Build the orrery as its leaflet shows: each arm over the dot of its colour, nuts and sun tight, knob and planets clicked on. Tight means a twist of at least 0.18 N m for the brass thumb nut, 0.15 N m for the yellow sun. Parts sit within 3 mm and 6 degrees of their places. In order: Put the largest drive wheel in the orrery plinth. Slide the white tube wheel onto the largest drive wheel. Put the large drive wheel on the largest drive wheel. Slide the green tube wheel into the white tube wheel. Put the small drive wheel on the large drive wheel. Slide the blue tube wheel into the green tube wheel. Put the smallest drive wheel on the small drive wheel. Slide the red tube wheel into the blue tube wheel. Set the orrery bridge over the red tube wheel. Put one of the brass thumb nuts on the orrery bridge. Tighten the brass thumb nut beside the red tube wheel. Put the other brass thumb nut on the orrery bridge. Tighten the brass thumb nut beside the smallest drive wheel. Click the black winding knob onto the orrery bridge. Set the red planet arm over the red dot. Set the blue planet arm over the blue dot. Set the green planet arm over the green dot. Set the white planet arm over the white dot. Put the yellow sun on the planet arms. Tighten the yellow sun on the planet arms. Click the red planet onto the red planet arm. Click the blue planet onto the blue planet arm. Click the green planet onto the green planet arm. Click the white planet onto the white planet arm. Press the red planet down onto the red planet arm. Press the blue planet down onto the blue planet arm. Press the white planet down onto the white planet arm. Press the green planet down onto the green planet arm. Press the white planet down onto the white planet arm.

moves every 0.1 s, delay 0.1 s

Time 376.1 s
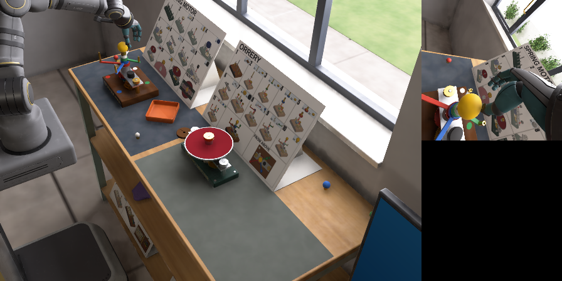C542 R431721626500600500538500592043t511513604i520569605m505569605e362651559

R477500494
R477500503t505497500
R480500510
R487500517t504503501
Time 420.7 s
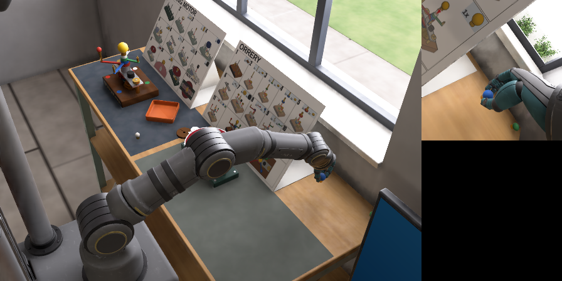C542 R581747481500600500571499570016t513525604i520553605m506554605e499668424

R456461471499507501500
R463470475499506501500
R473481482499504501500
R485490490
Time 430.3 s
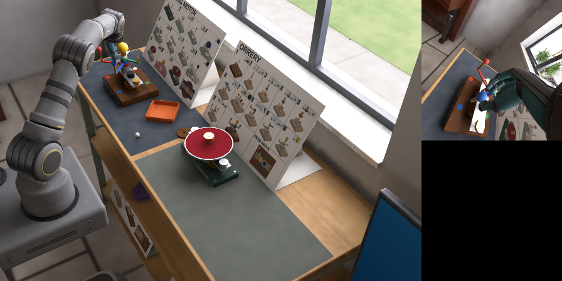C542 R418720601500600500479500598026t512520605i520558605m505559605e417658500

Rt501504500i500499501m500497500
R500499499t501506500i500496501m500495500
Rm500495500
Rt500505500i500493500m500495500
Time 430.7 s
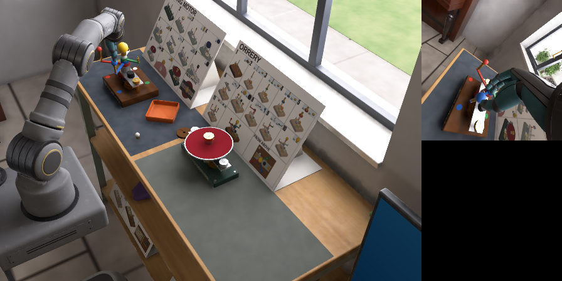C542 R418720601500600500479500598021t513523605i520557606m505556605e417658500

Rt500505500i500493500m500495500
Rt500505500i499493499m500495500
Rt500505500i499493499m500495500
Rt500505500i500493500m500495500
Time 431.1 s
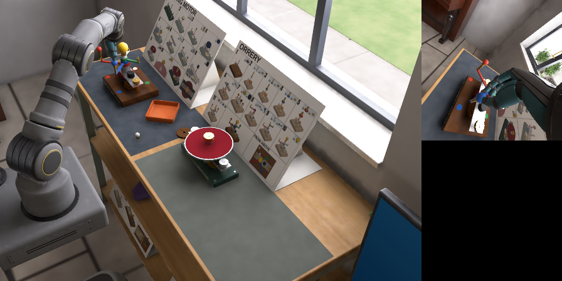C542 R418720601500600500479500598008t513529605i520549606m505550605e417658500

Rt500505500i500495500m500495500
Rt500505500m500495500
R501500499t500504499i499497499m500498499
R501503499t501509497i499495498m500496498
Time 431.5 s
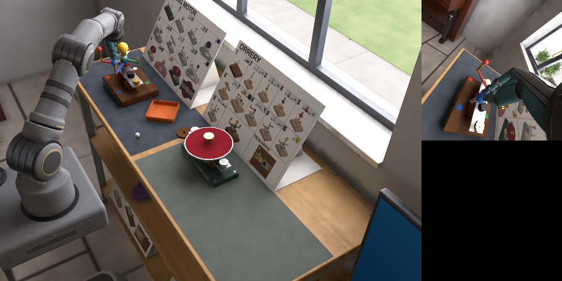C542 R418720601500600500479500598000t513534605i520543606m505544606e417658500

R501506499
R501510499t500504498i499497499m500498499
R501511499t500503499
R501511499
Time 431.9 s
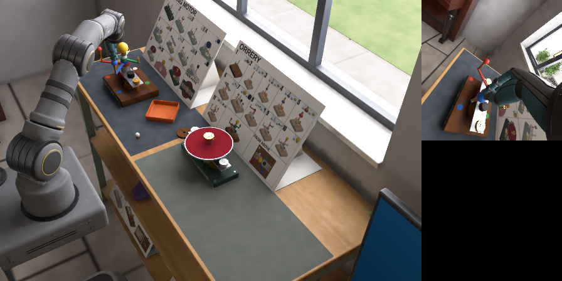C542 R418721601500600500479500598000t513536604i520542605m506543605e417658500

R501511499t501509497i499496498m499496498
R501510500t501514494i498494497m499494497
R501509500
R501502501
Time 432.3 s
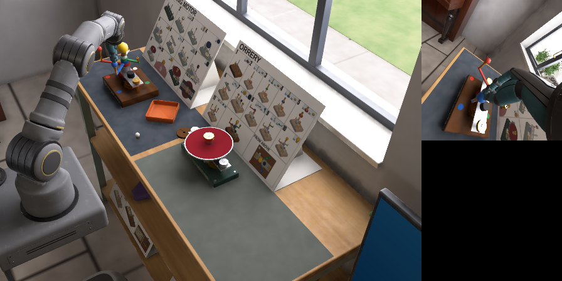C542 R418723601500600501479499598000t513535604i520542605m505541604e417658500

R501496501
R502492501
R501490500
R501491499
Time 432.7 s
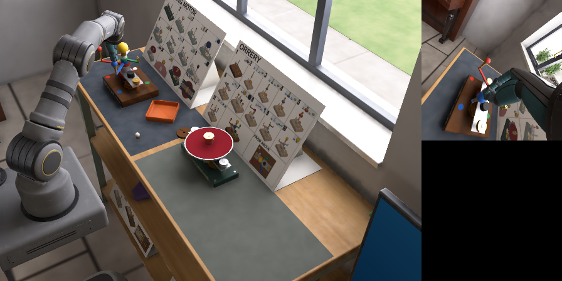C542 R418722601500600500479500598000t513537604i520542605m505540604e417658500

hold
hold
hold
hold
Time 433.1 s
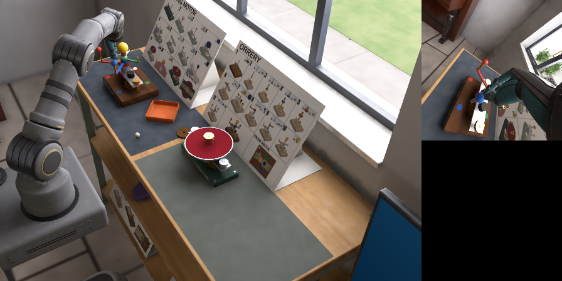C542 R418720601500600500479500598000t513537604i520542605m505541604e417658500

R501494499
R501490499
R501487499t501505499i500497499m500499500
R500488499t500503500i500498500m500500501
R500492499t501502499m500501500
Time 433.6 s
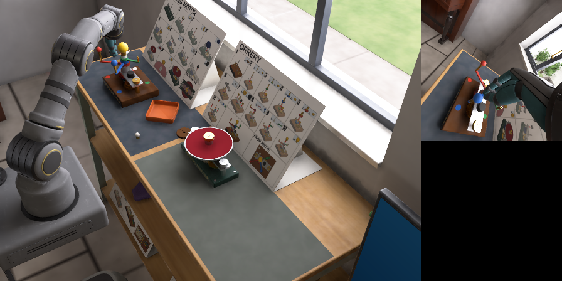C542 R418717601500600500479500598000t513536604i520542605m505541605e417657499

Ri499498499
hold
Rt500504499m500499500
R501499500
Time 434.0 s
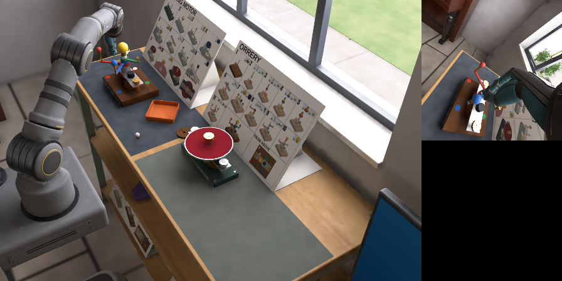C542 R418716601500600500479500598000t513535604i520541605m505542605e417657499

Rt501504499
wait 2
Rm500499499
Ri501501500 B501496500
B502488500
Rm500499500 B505477500
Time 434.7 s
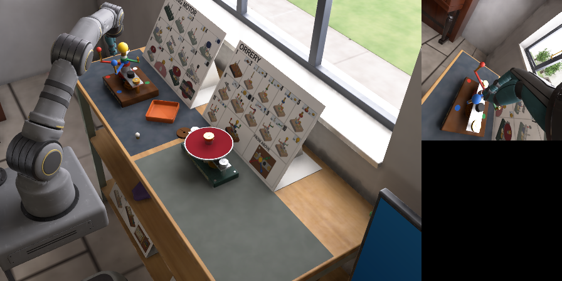C542 R419716601501600500479500598000t512535604i520540605m505542605e417657499

R502498497t500504498 B507467500
B509458500
B510450500
B511443500
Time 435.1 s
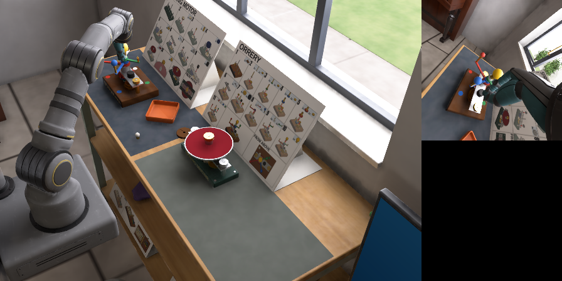C542 R427716592500600500479500598000t512535604i520540605m505542605e425656490

B513436500
Rt500503499 B514432499
B515428499
B515427500
